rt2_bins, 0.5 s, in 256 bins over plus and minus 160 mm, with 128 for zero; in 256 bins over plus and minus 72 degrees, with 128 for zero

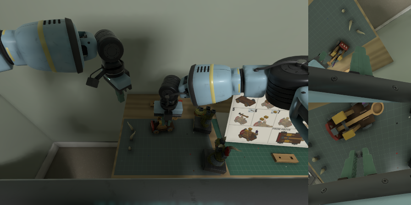R 448 -58 122, 0 1 -100, -4 -100 -1, 14. L 463 126 265, 0 1 -100, 75 66 0, 0. Base. Camera 88 -1 643, 68 0 -73, -1 -100 0

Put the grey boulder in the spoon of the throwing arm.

0 177 89 138 128 128 149 230 128 128 128 128 128 128 255 128 128 128
